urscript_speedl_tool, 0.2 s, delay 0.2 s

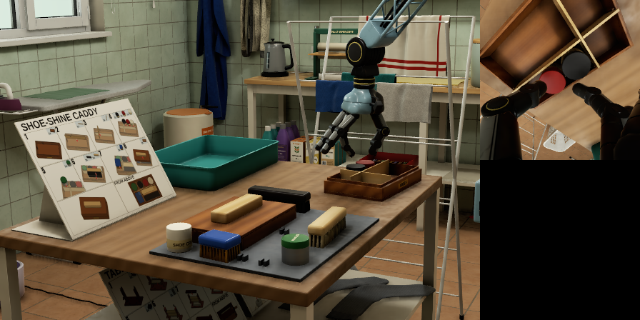R 337 447 2097, -2 100 2, -97 -1 -24, 42, tips 0 -34 176, 30 123 158, 0 31 178, -30 119 162. Base. Camera 1408, 0 22 98, 100 2 0

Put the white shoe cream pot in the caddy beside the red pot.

speedl(in_tool([0.165, 0.235, -0.002, 0.00, 0.00, 0.00]), a=5)
rq_move(186)
set_thumb([0.000, 0.000, 0.000])
set_index([0.000, 0.000, 0.000])
set_middle([0.000, 0.000, 0.000])
set_ring([0.000, 0.003, -0.005])
set_base([0.000, 0.000, 0.00])
